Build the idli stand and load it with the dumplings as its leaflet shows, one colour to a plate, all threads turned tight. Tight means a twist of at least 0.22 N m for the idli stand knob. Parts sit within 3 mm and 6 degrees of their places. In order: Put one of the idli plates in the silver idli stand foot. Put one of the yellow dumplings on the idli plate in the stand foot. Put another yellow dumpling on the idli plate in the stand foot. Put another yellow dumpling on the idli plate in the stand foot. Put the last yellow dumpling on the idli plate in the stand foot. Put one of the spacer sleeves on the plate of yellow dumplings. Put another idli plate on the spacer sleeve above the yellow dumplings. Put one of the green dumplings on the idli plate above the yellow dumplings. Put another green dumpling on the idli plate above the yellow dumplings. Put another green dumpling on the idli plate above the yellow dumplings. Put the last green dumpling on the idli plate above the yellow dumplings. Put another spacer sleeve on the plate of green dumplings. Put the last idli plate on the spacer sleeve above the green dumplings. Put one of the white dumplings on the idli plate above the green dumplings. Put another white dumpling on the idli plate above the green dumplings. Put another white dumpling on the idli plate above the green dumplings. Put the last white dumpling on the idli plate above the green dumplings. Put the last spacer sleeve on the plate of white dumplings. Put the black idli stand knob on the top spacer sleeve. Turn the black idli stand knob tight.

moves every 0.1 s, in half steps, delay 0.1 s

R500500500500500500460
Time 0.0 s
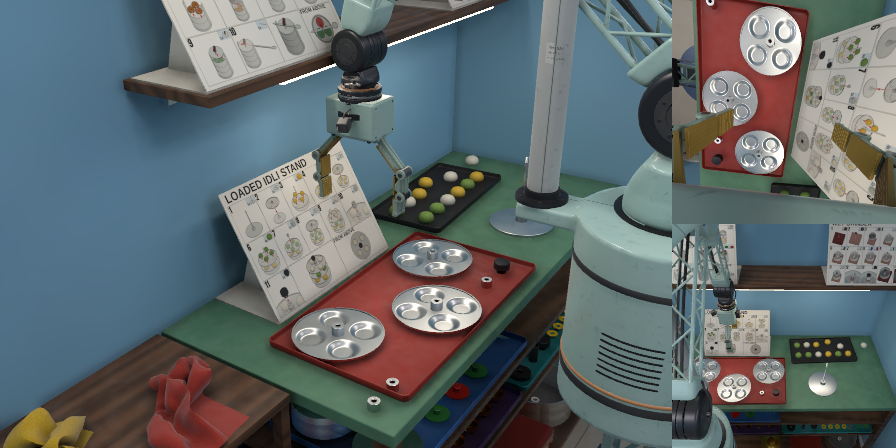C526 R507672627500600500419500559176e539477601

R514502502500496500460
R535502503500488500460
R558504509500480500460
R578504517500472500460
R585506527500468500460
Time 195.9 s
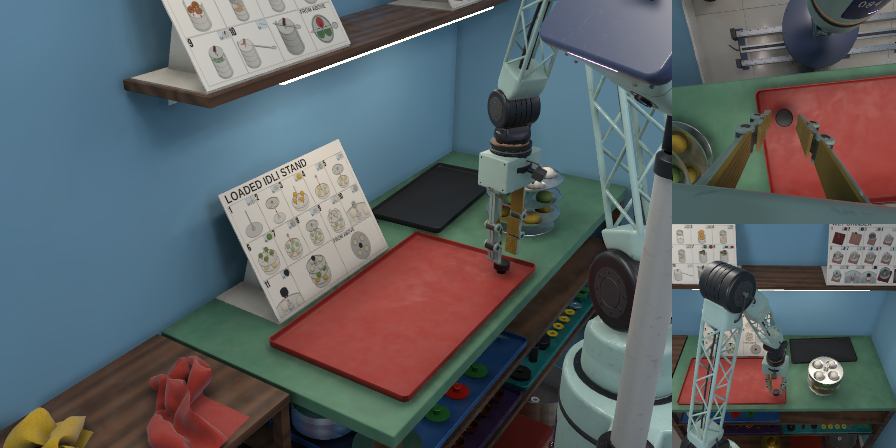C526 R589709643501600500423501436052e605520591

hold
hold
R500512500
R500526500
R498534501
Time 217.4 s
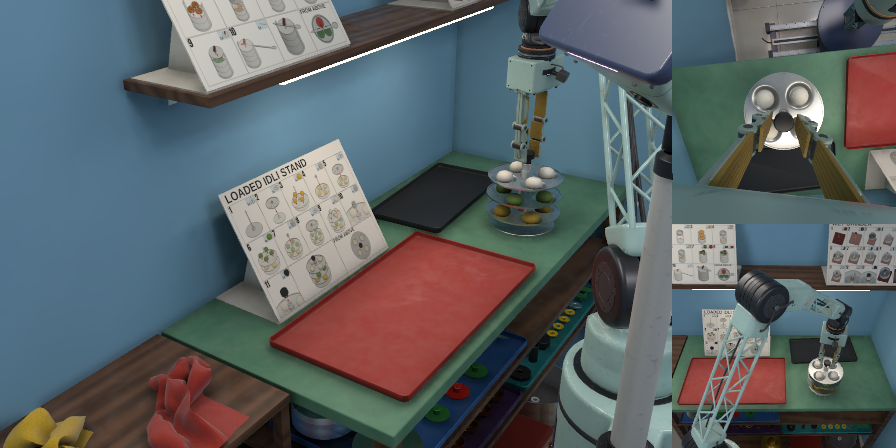C526 R616673709500600500429500430047e621527608

R500500500500418500500
R500500500500418500500
R500500500500418500500
R500500500500418500500
R500500500500418500500
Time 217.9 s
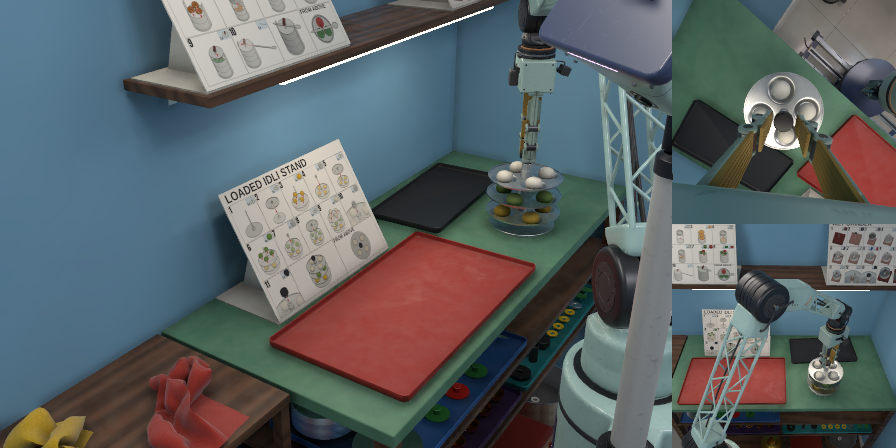C526 R616673709500600500498500400047e621527608

R500500500500418500500
R500500500500418500500
R500500500500418500500
R500500500500418500500
R500500500500422500500
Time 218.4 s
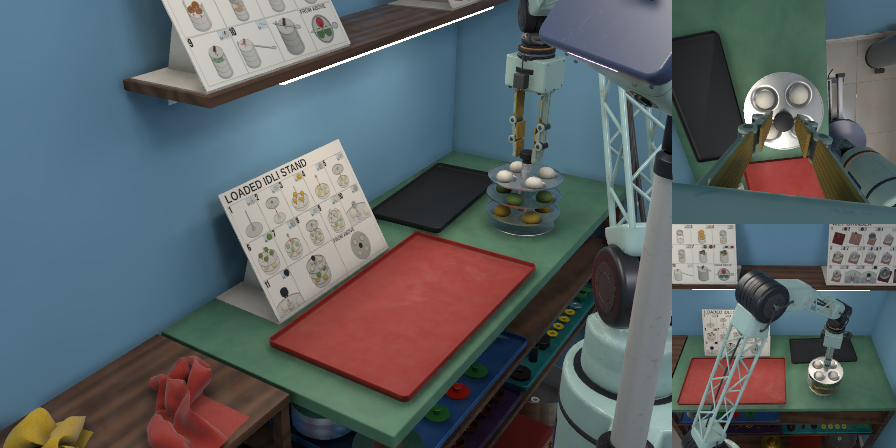C526 R616673709500600500568500427047e621527608

R500500500500430500500
R500500500500444500500
R500500500500470500500
hold
hold
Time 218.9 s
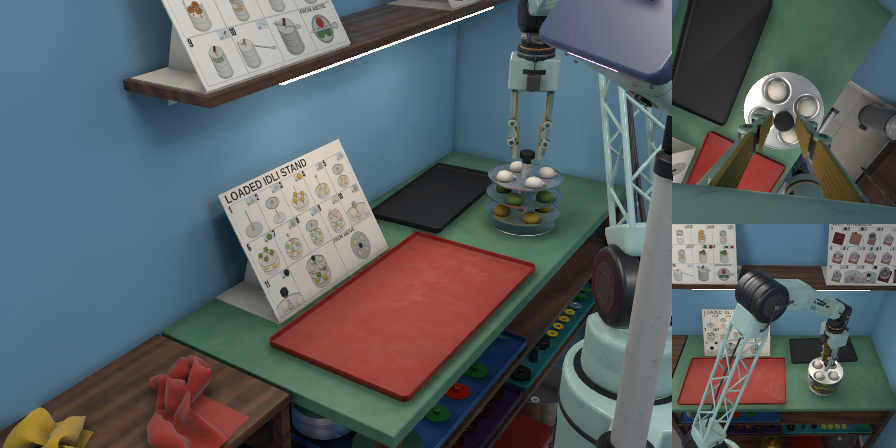C526 R616673709500600500597500475047e620527608

R500500500500502500460
R500500500500506500460
R500500500500526500460
R500500500500548500462
R500500500500566500500
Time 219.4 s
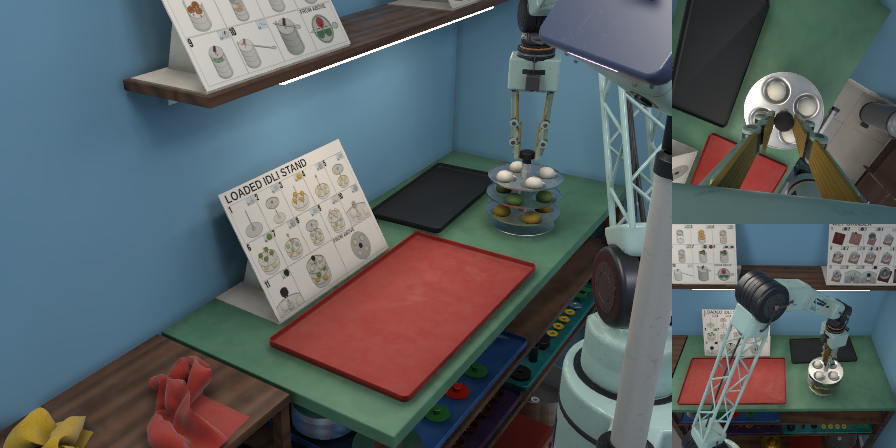C526 R616673709500600500594500467037e620527608

R502500499500578500500
R502500499500582500500
R502500499500582500500
R502500499500582500500
R502500499500584500500
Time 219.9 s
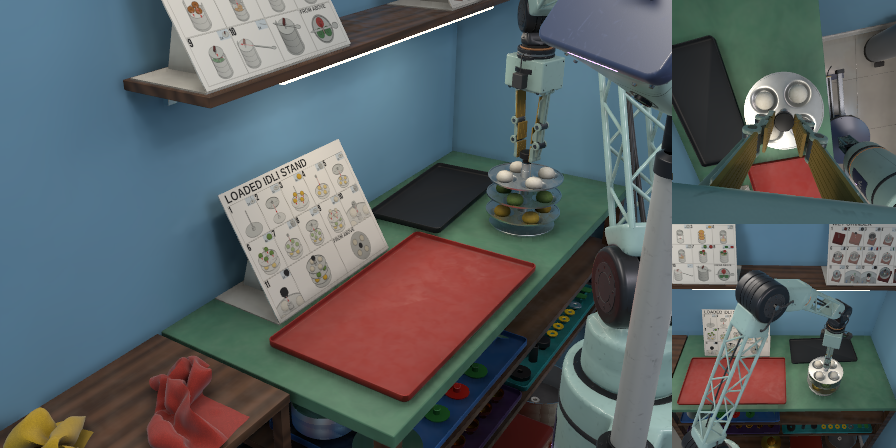C526 R616673709500600500551500414037e621527609

R502500499500582500500
R502500499500582500500
R502500499500582500500
R502500499500582500500
R501500497500582500500
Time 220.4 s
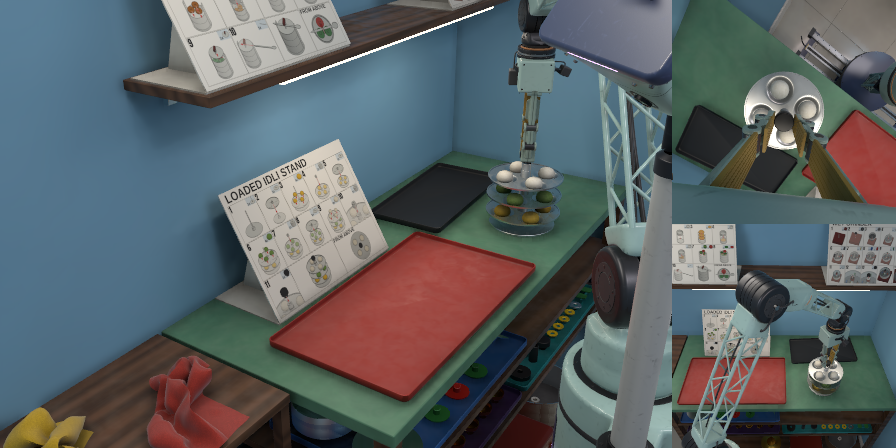C526 R616674709500600500476500403037e621527609

R501500497500582500500
R501500497500582500500
R501500497500582500500
R501500497500582500500
R501500497499582498500
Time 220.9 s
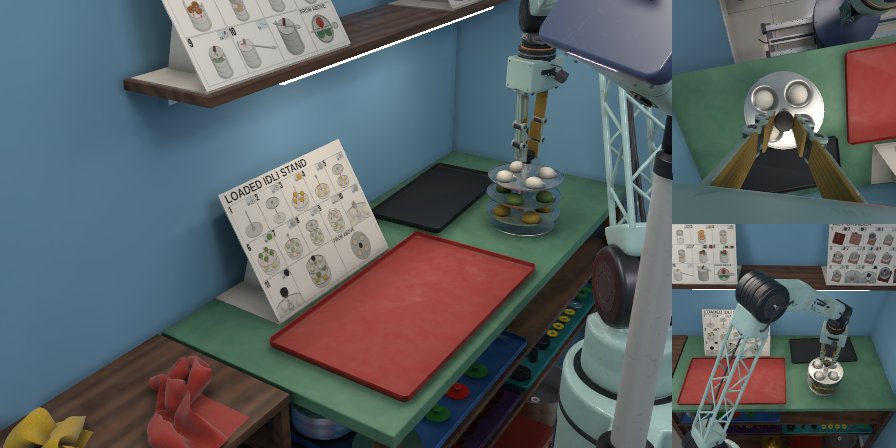C526 R616674709499600500415500447037e621527608

R501500497497584499500
R501500497498584501500
R501500497500582500500
R501500497500582500500
R501500497500582500500
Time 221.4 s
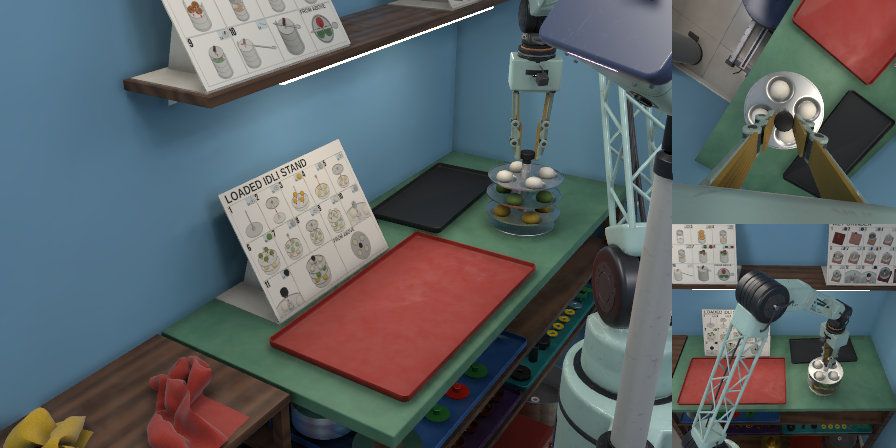C526 R616674709500600500402500521037e621527608

R501500497498582501500
R499500498498582501500
R499500498500582500500
R499500498500582500500
R499500498500582500500
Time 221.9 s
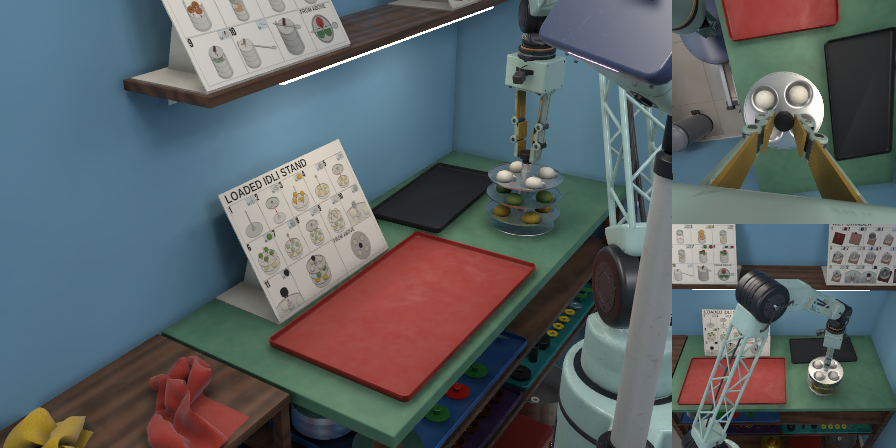C526 R616674709500600500445500584037e621527608

R499500498499582503500
R499500498501582502500
R499500498500582500500
R499500498500582500500
R499500498500582500500
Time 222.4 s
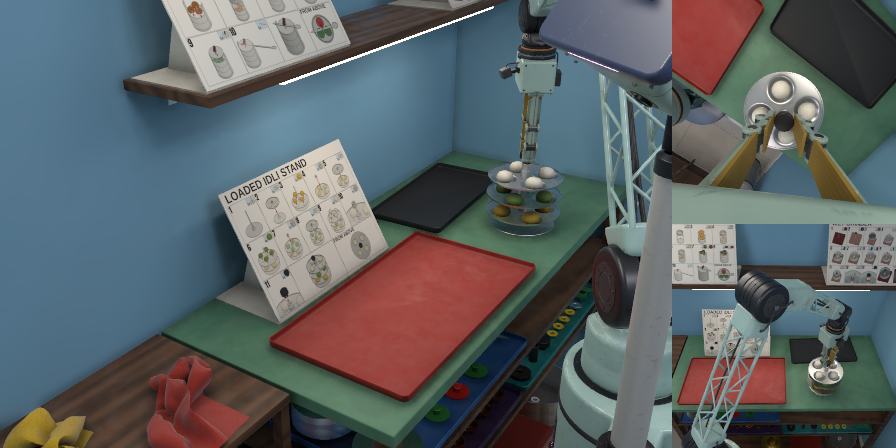C526 R616674709500600500519500598037e621527608

R499500498501582502500
R500500500500582500500
R500500500500580500500
R500500500500572500500
R500500500500556500500
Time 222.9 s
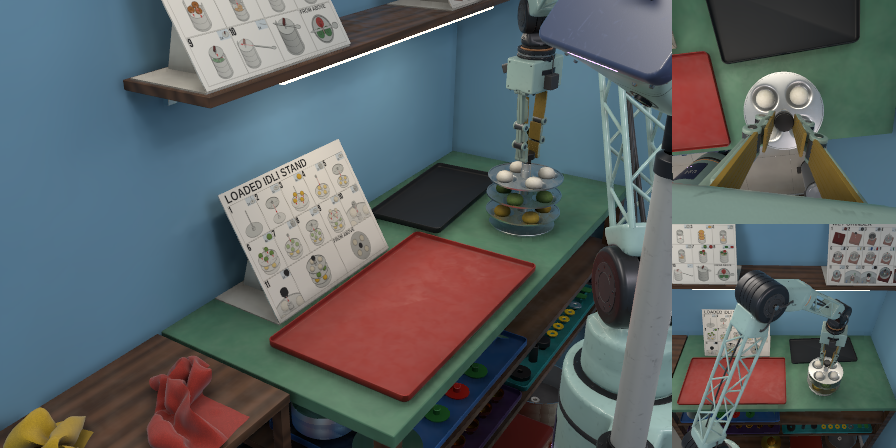C526 R616674709501600500581500558037e620527608

R500500500500530500500
hold
hold
R500500500500498500510
R500500500500494500509
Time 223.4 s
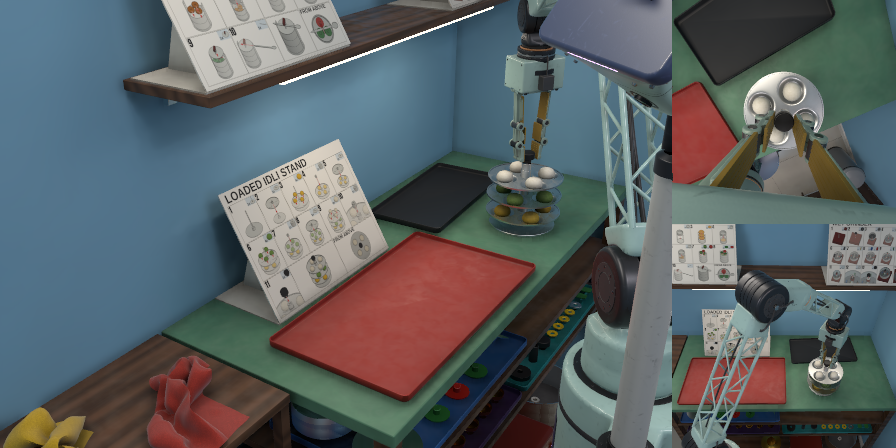C526 R616674709500600500594500535037e620527608

R500500500500476500500
R500500500500452500500
R500500500500432500500
R500500500500422500500
R500500500500418500500
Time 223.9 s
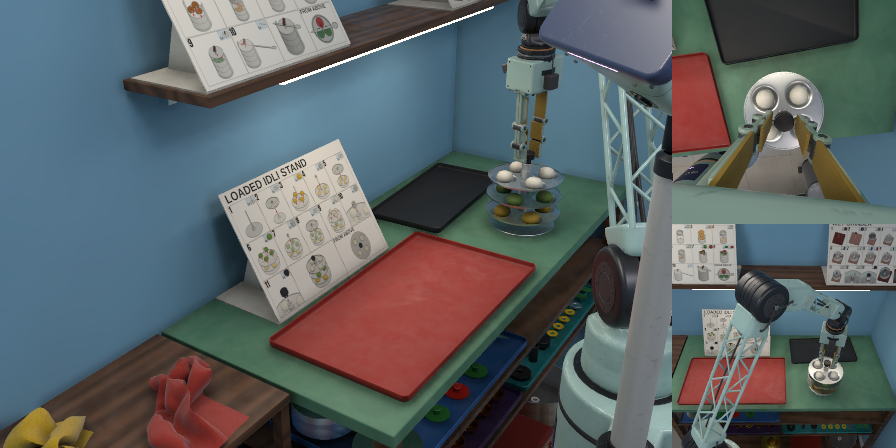C526 R616674709500600500573500569046e620527608

R500500500500418500500
R500500500500418500500
R500500500500418500500
R500500500500418500500
R500500500500418500500
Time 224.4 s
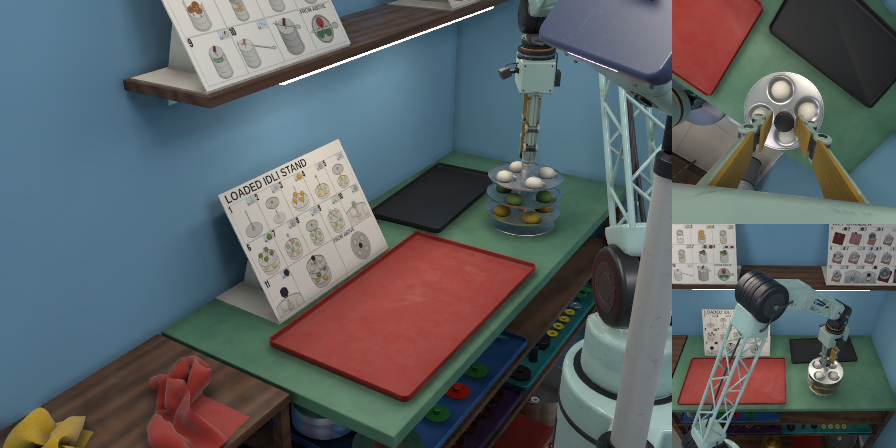C526 R616674709500600500504499600046e621527608

R500500500500418500500
R500500500500418500500
R500500500500418500500
R500500500500418500500
R500500500500418500500
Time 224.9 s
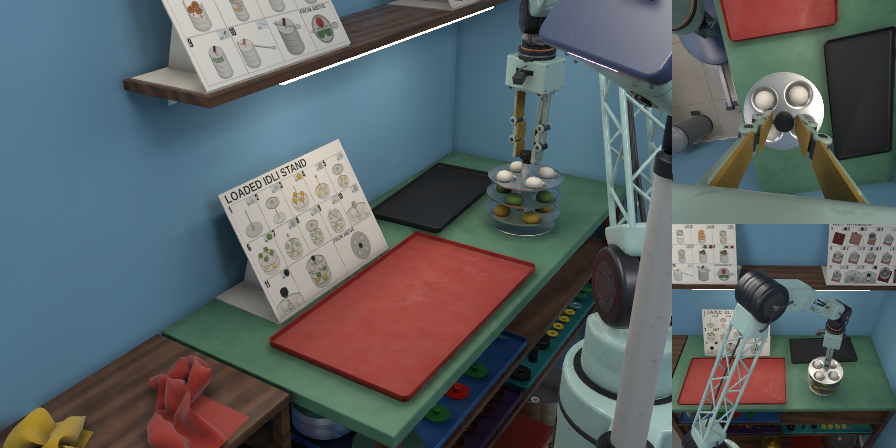C526 R616674709500600501433499575046e621527608

R500500500499418498500
R500500500499418498500
R500500500500418500500
R500500500500418500500
R500500500500418500500
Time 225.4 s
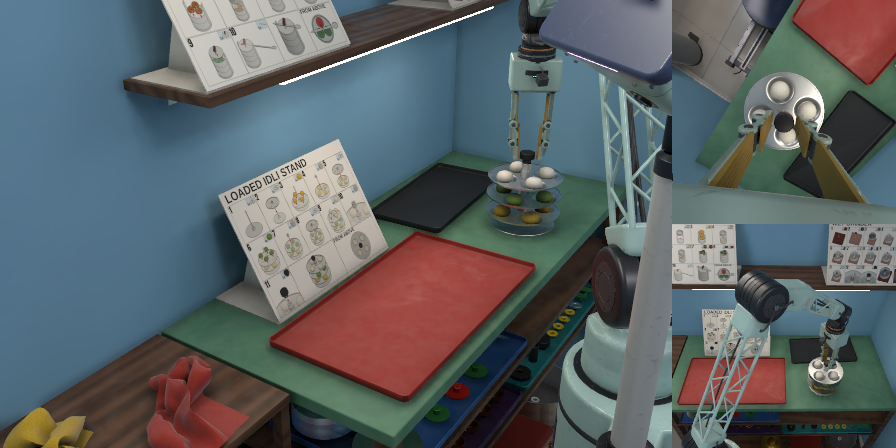C526 R616674709500600500400500507046e621527608

R500500500500418500500
R502500499500418500500
R500500500500418500500
R500500500500418500500
R500500500500418500500
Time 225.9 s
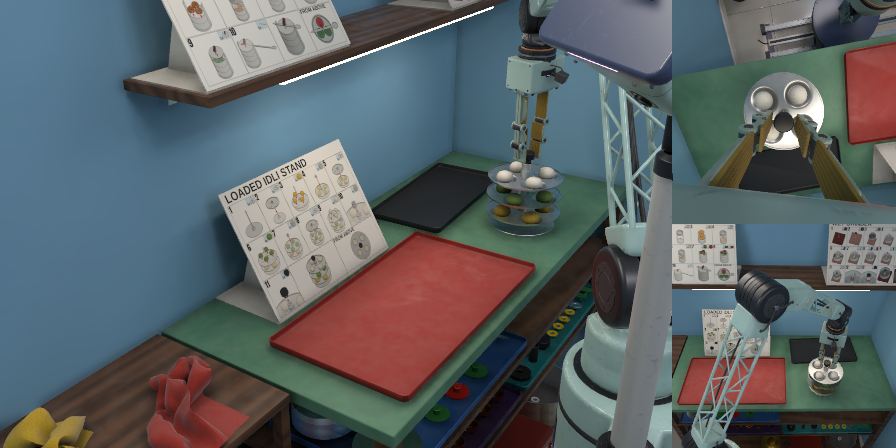C526 R616674709500600500424500435046e621527608

R500500500500418500500
R500500500500418500500
R500500500500418500500
R500500500500418500500
R500500500500418500500
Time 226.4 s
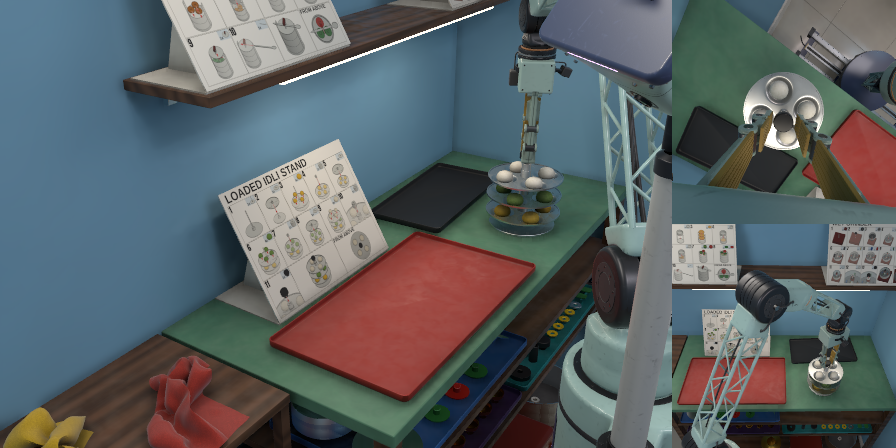C526 R616674709500600500490500400046e621527608

R500500500500418500500
R500500500500418500500
R500500500500418500500
R500500500500418500500
R500500500500418500500
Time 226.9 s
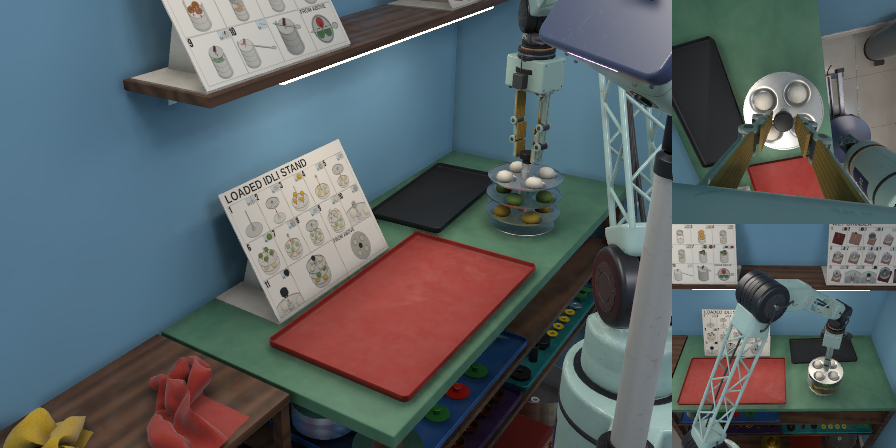C526 R616674709500600500563500422046e621527609

R500500500500420500500
R500500500500430500500
R500500500500446500500
R500500500500470500500
hold
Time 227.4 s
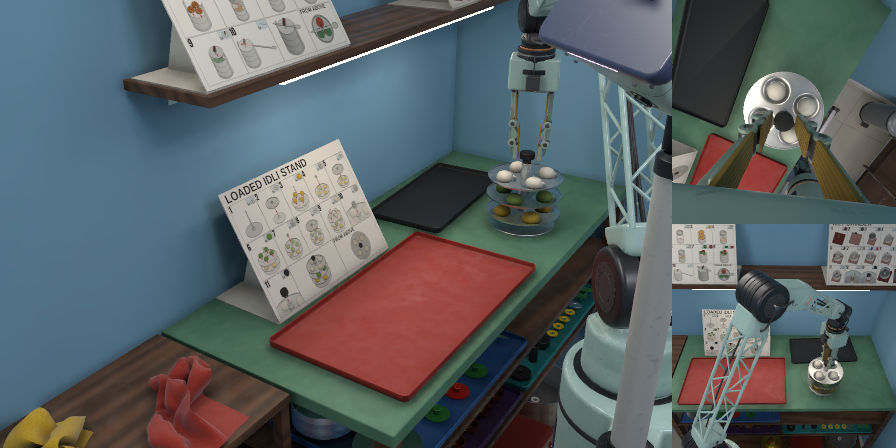C526 R616674709500600500596500474046e621527609

hold
R500500500500502500460
R500500500500506500460
R500500500500526500460
R500500500500548500461
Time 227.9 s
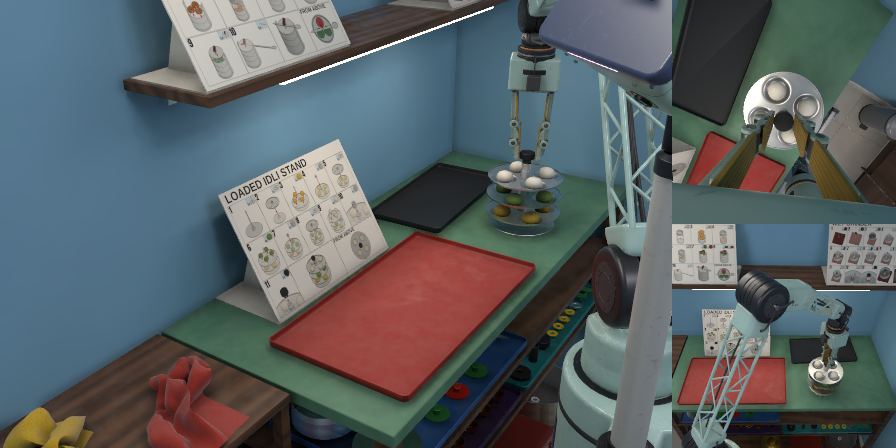C526 R616674709500600500596500471037e621527609

R500500500500566500500
R500500500500578500500
R502500499500584500500
R502500499500584500500
R502500499500582500500
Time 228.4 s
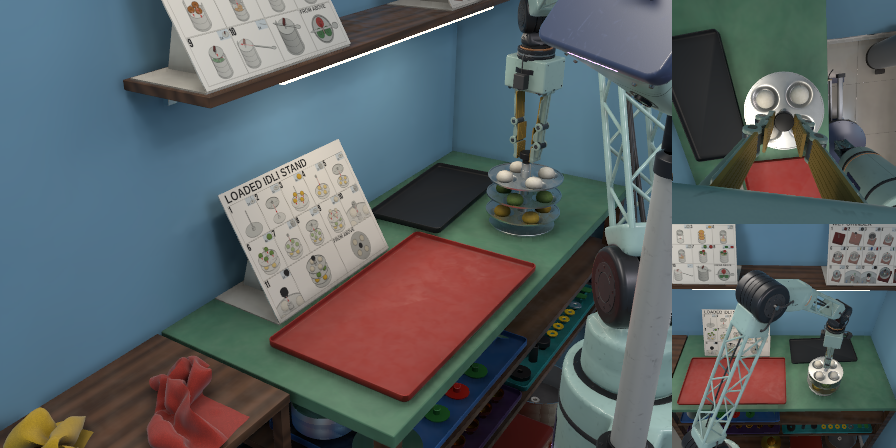C526 R615674709500600500557500418036e621527609

R502500499500582500500
R502500499500582500500
R502500499500582500500
R502500499500582500500
R502500499500582500500
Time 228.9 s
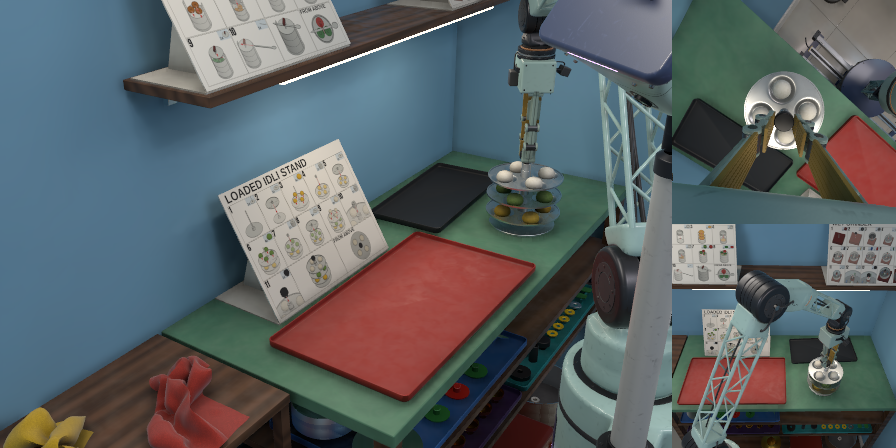C526 R615674709500600500484500401036e621527609

R502500499500582500500
R501500497500582500500
R501500497500582500500
R501500497500582500500
R501500497499582498500
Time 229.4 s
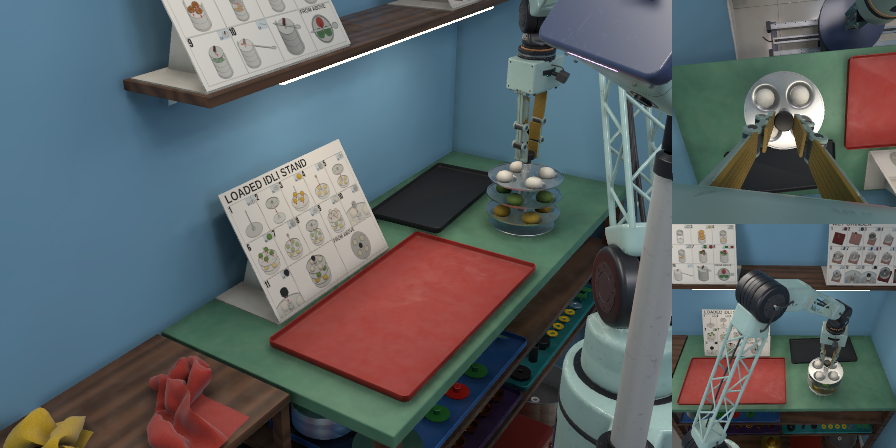C526 R616674709499600500420500440036e621527608

R501500497498582501500
R501500497498584501500
R501500497500582500500
R501500497500582500500
R501500497498582501500
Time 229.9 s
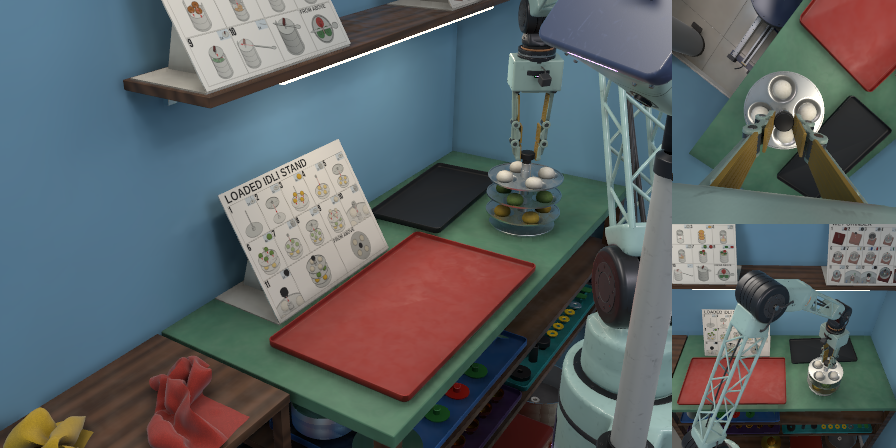C526 R616674709500600501401500514036e621527608

R501500497498582501500
R501500497498582501500
R499500498500582500500
R499500498500582500500
R499500498500582500500
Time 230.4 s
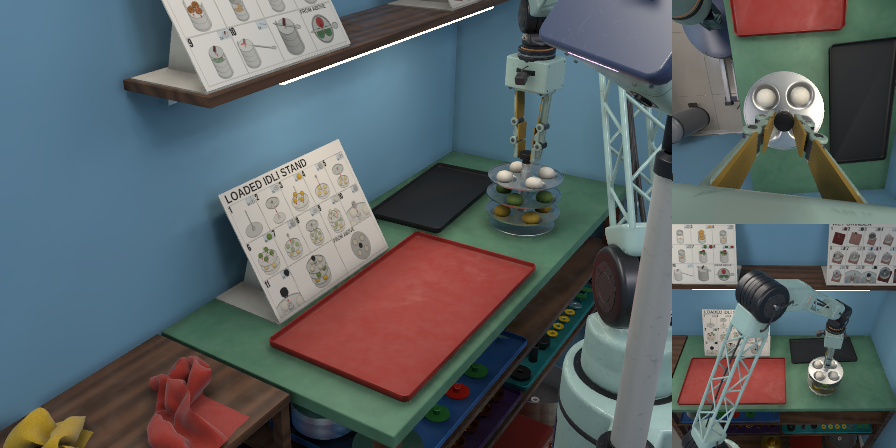C526 R616674709500600500439500579036e621527608

R499500498500582500500
R499500498500582500500
R499500498501584502500
R499500498501584502500
R499500498500582500500
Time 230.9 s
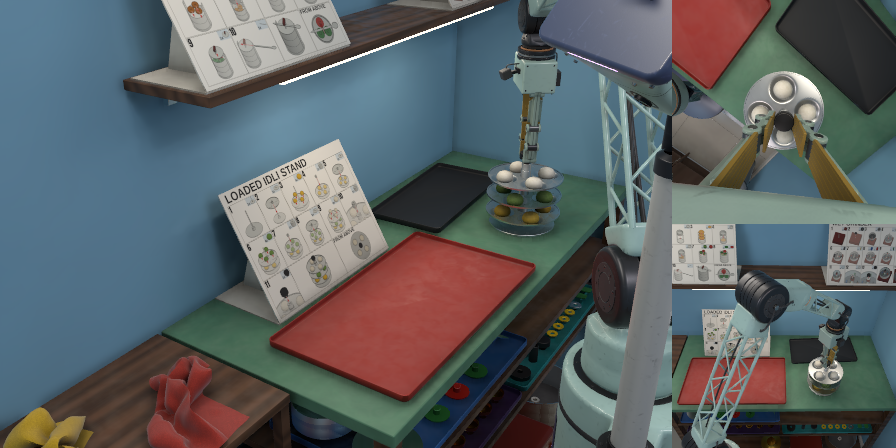C526 R616674709500600500512500599036e621527608

R499500498500582500500
R499500498500582500500
R500500500500582500500
R500500500500580500500
R500500500500570500500
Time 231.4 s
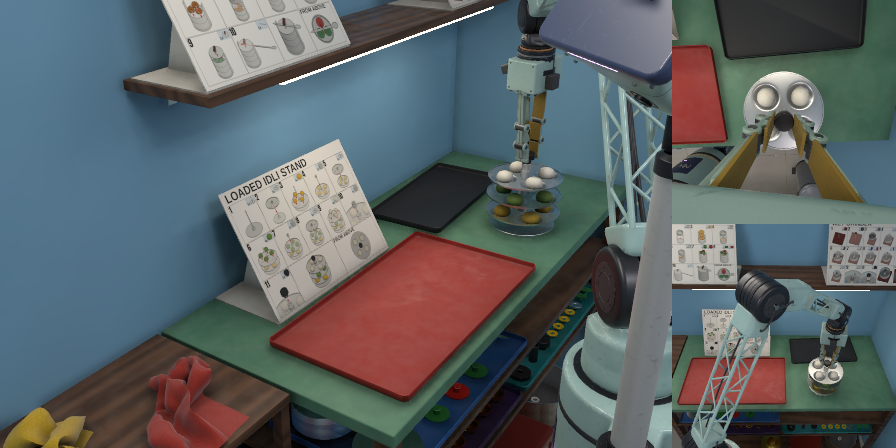C526 R616674709500600500577500563036e620527609

R500500500500554500500
R500500500500530500500
hold
hold
R500500500500498500510
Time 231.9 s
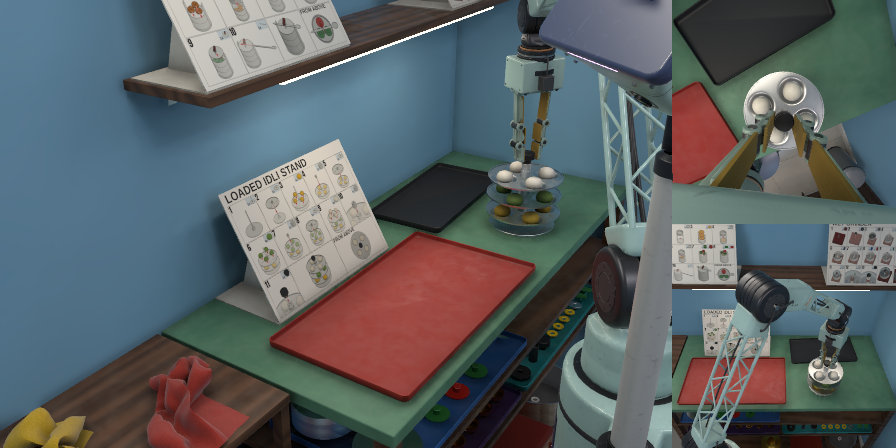C526 R616674709500600500594500535036e620527609

R500500500500494500500
R500500500500476500500
R500500500500452500500
R500500500500432500500
R500500500500422500500
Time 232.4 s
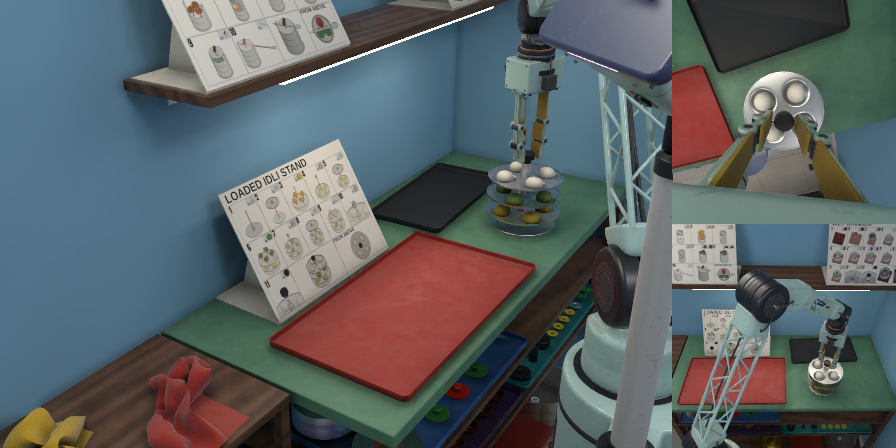C526 R616674709500600500582500557046e620527609

R500500500500418500500
R500500500500418500500
R500500500500418500500
R500500500500418500500
R500500500500418500500
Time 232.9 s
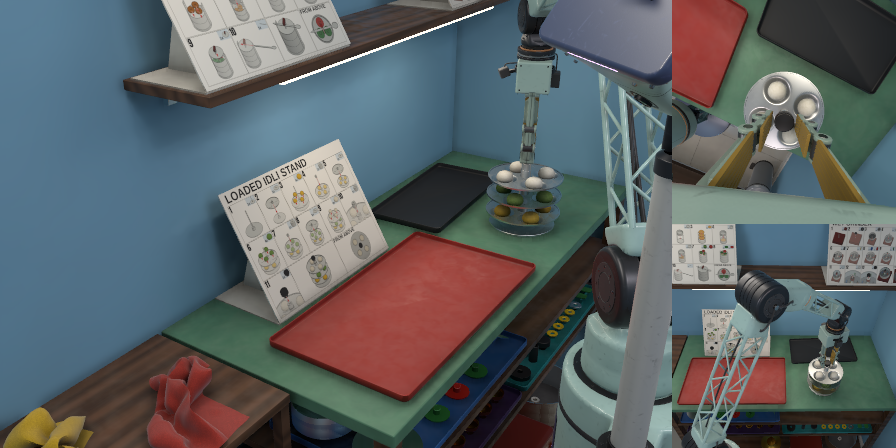C526 R616674709500600500520500598046e620527608

R500500500500418500500
R500500500500418500500
R500500500500418500500
R500500500500418500500
R500500500500418500500
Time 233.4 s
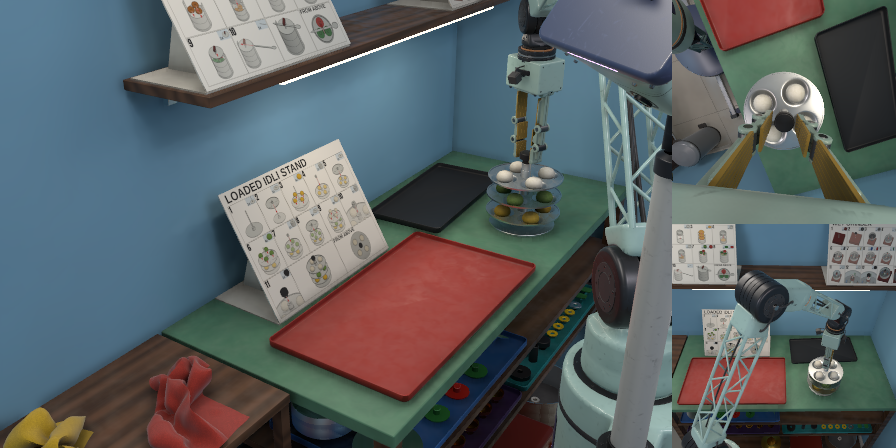C526 R616674709500600501446499584046e621527608

R500500500500418500500
R500500500500418500500
R500500500500418500500
R500500500499418498500
R500500500499418498500
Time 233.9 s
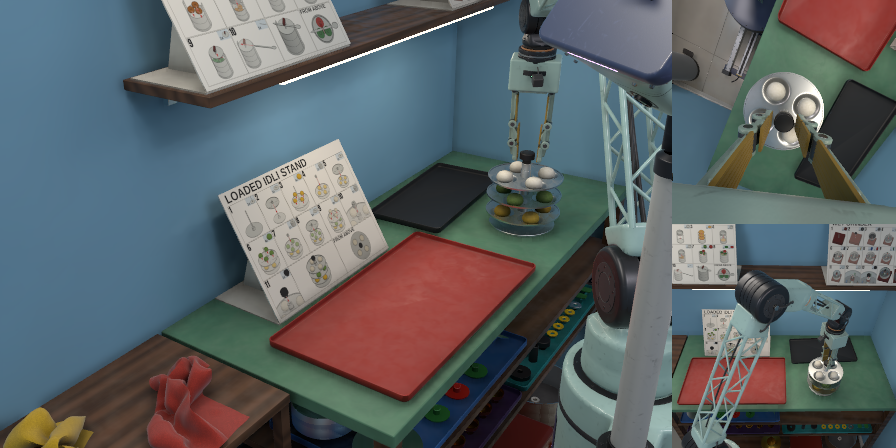C526 R616674709500600500403499522046e621527608

R500500500500418500500
R500500500500418500500
R500500500500418500500
R500500500500418500500
R500500500500418500500
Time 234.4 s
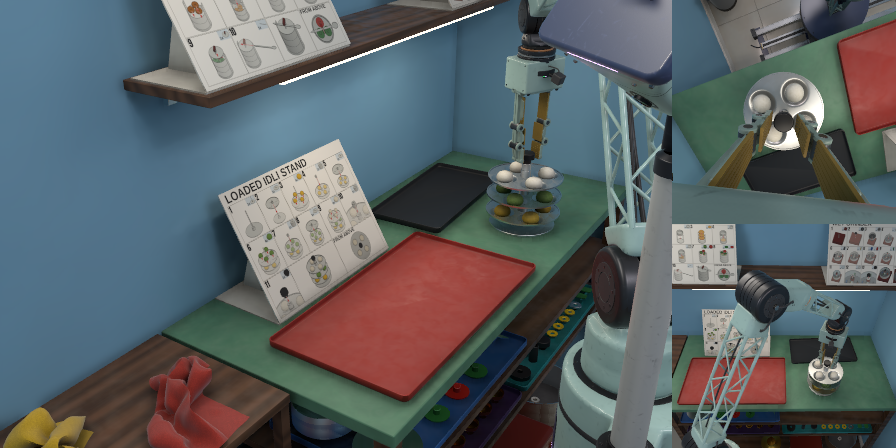C526 R616674709500600500415500448046e621527608

R500500500500418500500
R500500500500418500500
R500500500500418500500
R500500500500418500500
R500500500500418500500
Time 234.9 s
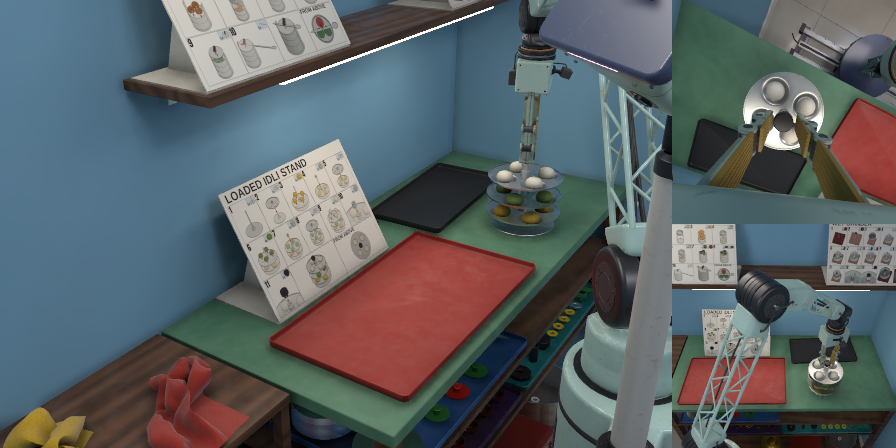C526 R616674709500600500475500403046e621527609

R500500500500418500500
R500500500500418500500
R500500500500418500500
R500500500500418500500
R500500500500418500500
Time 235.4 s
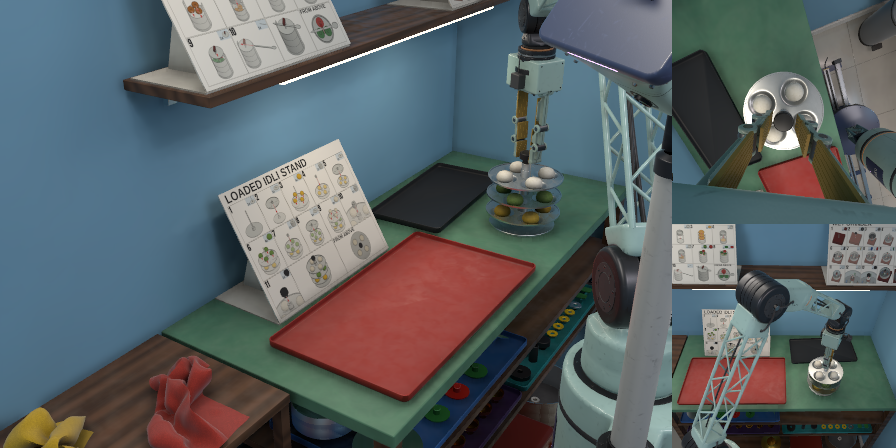C526 R616674709500600500550500413046e621527609

R500500500500418500500
R500500500500422500500
R500500500500430500500
R500500500500444500500
R500500500500470500500
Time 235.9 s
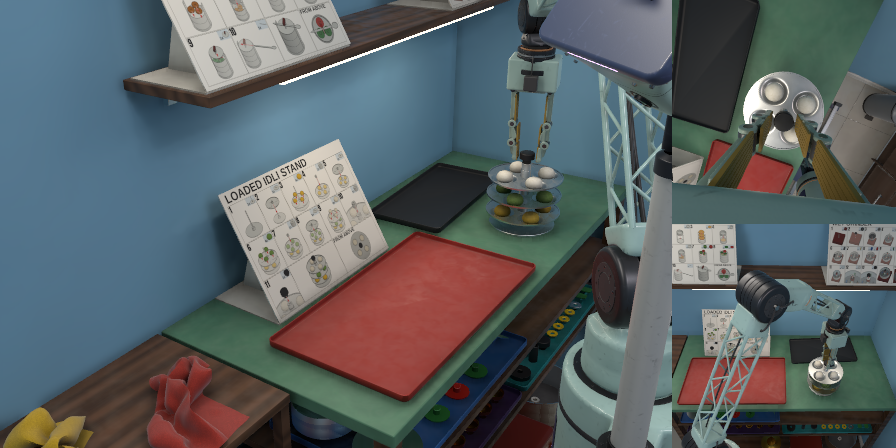C526 R616674709500600500594500467046e621527609

hold
hold
R500500500500502500460
R500500500500506500460
R500500500500526500460
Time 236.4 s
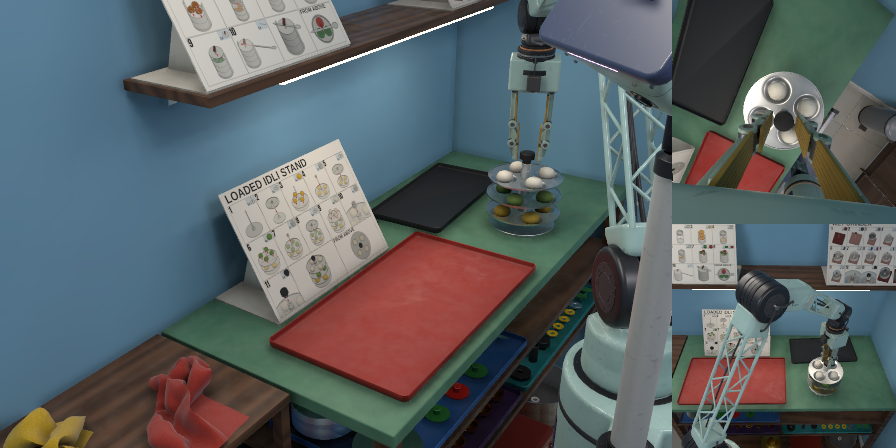C526 R616674709500600500597500474046e620527609

R500500500500550500460
R500500500500568500500
R500500500500578500500
R502500499500582500500
R502500499500582500500
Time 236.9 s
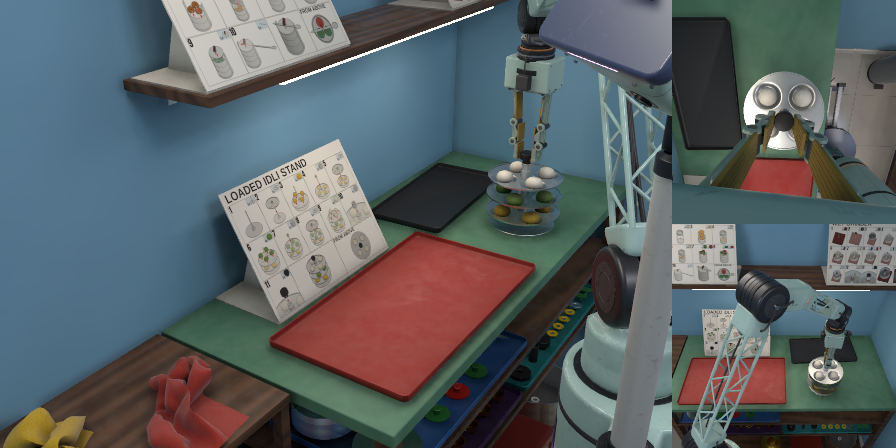C526 R615674709500600500569500427036e620527609

R502500499500582500500
R502500499500582500500
R502500499500582500500
R502500499500582500500
R502500499500582500500
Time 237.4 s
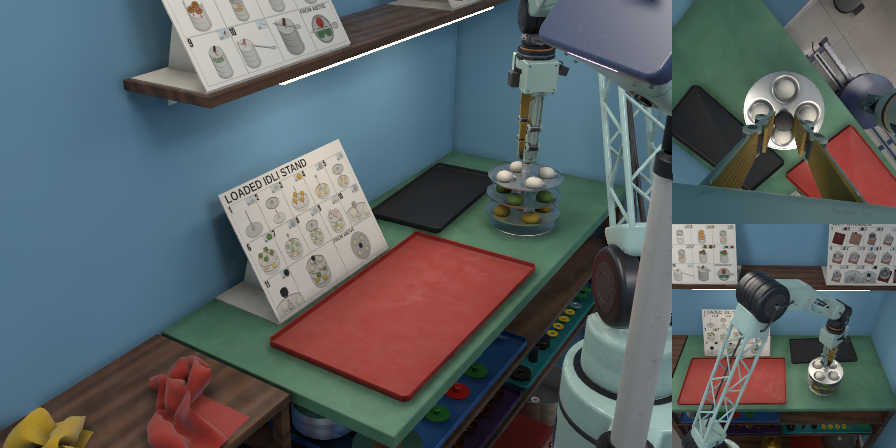C526 R615674709500600500499500400036e621527609

R502500499500582500500
R504500498500582500500
R503500496500582500500
R501500497500582500500
R501500497499582498500
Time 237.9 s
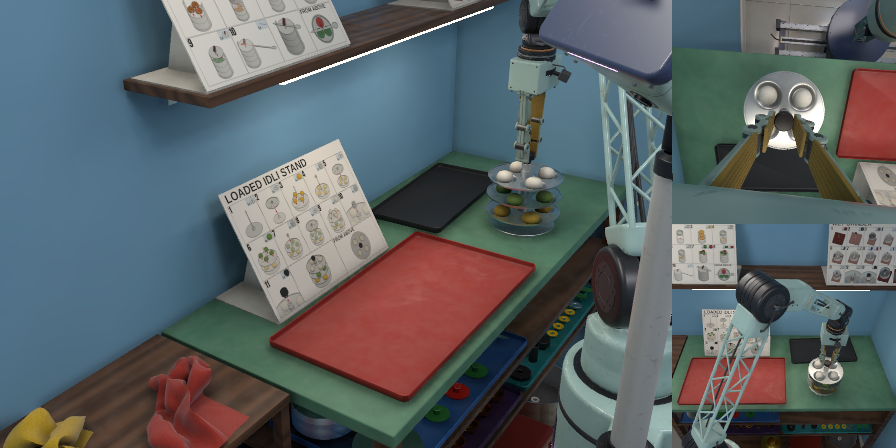C526 R616674709499600500430500429036e621527609

R501500497499582498500
R501500497500582500500
R501500497500574500500
R501500497498564501500
R501500497498542501500
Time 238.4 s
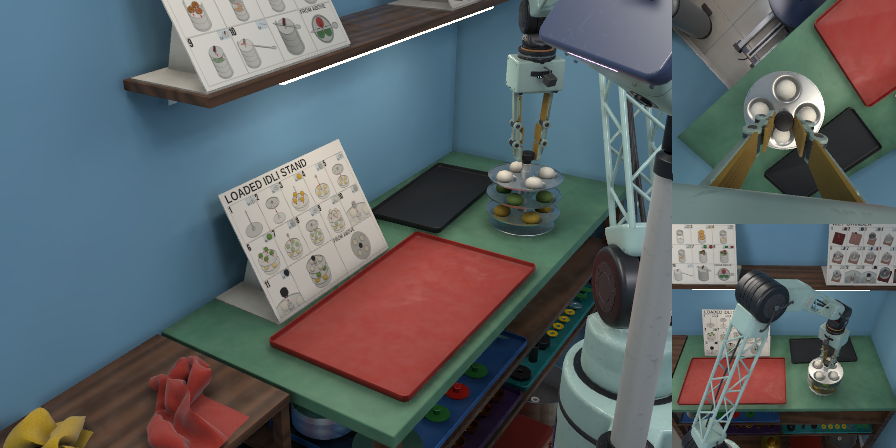C526 R616674709500600501400500494036e621527608

hold
hold
R501500497500508500500
R501500497500520500500
R501500497498528501500
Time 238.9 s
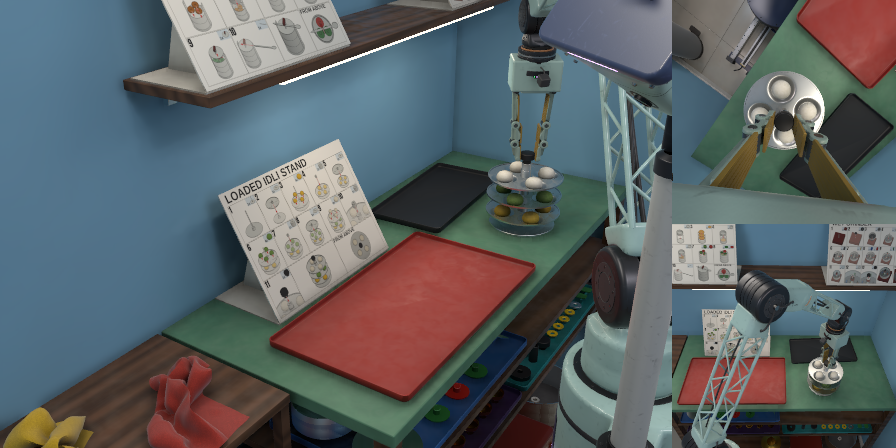C526 R616674709500600501401500512036e621527608

R501500497498534501500
R500500496498538501500
R500500496500540500500
R501500497500540500500
R499500498498540501500
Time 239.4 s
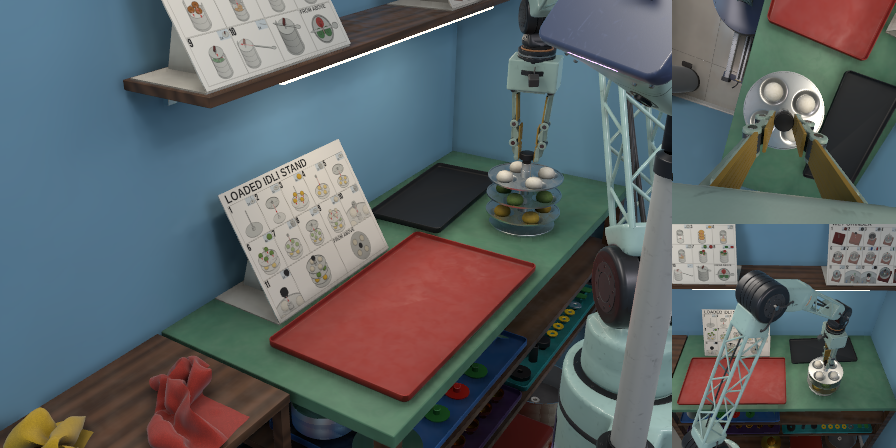C526 R616674709500600501410500544036e621527608

R499500498498540501500
R499500498500538500500
R499500498500538500500
R499500498500540500500
R499500498498540501500
